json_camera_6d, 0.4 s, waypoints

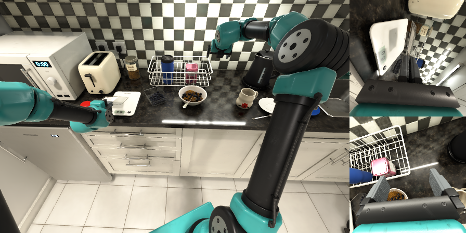R 235 -341 806, 8 3 100, 99 9 -9, 94. L -340 -64 754, 8 -45 89, 2 -89 -45, 2. Camera 593, 0 -70 -71
{"right": {"position": [0.235, -0.341, 0.806], "rotation": [0.089, -0.996, 0.025, 0.993, 0.086, -0.085], "gripper": 0.094}, "left": {"position": [-0.340, -0.064, 0.754], "rotation": [-0.996, -0.057, 0.062, 0.022, -0.890, -0.455], "gripper": 0.002}}

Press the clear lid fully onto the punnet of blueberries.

{"right": {"position": [0.235, -0.341, 0.806], "rotation": [0.089, -0.996, 0.025, 0.993, 0.086, -0.085], "gripper": 0.094}, "left": {"position": [-0.277, -0.109, 0.777], "rotation": [-0.874, -0.293, 0.388, 0.047, -0.845, -0.532], "gripper": 0.005}}
